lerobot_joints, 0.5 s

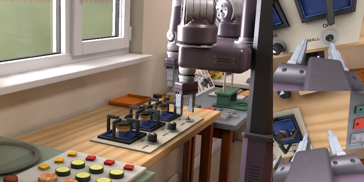R joints 26 37 36 100 -1 7 -24, 352 -331 133, -1 0 -100, -1 -100 0, 48. L joints -65 48 44 77 1 11 42, 211 -139 63, 0 1 -100, -39 -92 0, 57. Torso joints 879. Base. Camera -432 1540 514, 45 -87 -21, -88 -47 3
{"right_j1.pos": 25.5, "right_j2.pos": 37.2, "right_j3.pos": 35.7, "right_j4.pos": 100.1, "right_j5.pos": -1.1, "right_j6.pos": 7.4, "right_j7.pos": -23.9, "right_grip.pos": 51, "left_j1.pos": -65.1, "left_j2.pos": 48.3, "left_j3.pos": 44.2, "left_j4.pos": 76.9, "left_j5.pos": 0.7, "left_j6.pos": 10.9, "left_j7.pos": 41.6, "left_grip.pos": 61, "t1.pos": 879.1, "forward.pos": 0.0, "left.pos": 0.0, "turn_left.pos": 0.0}

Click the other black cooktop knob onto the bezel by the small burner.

{"right_j1.pos": 11.9, "right_j2.pos": 51.9, "right_j3.pos": 29.3, "right_j4.pos": 85.5, "right_j5.pos": 0.3, "right_j6.pos": 13.6, "right_j7.pos": -11.7, "right_grip.pos": 51, "left_j1.pos": -54.4, "left_j2.pos": 30.2, "left_j3.pos": 57.4, "left_j4.pos": 93.9, "left_j5.pos": -1.2, "left_j6.pos": -0.8, "left_j7.pos": 32.7, "left_grip.pos": 61, "t1.pos": 873.4, "forward.pos": 0.0, "left.pos": 0.1, "turn_left.pos": 0.0}
